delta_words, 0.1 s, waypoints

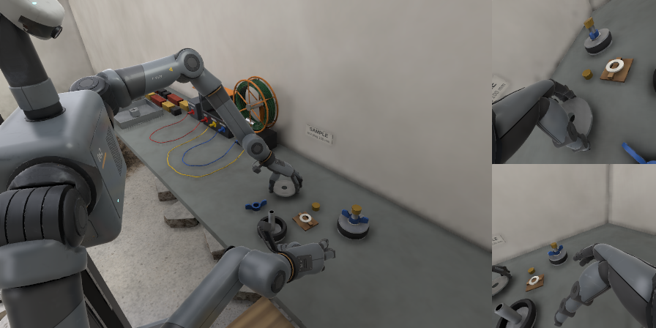R 113 607 480, 1 67 74, 100 0 -2, 96, tips 17 -13 121, 29 106 123, 6 107 124, -13 40 66. L 104 710 839, 1 100 0, -100 1 1, 84, tips 16 1 124, 28 -96 125, 6 -102 124, -17 -97 121. Base. Camera 1595, -3 57 82, 100 6 0

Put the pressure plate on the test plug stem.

R left 2 up 2 near 2 tipaway 0t500500501i500500500m500500501r500500500 L left 33 up 60 near 72 tipaway 0 close 15t501475501i499512501m500507501r500504500 B500500500
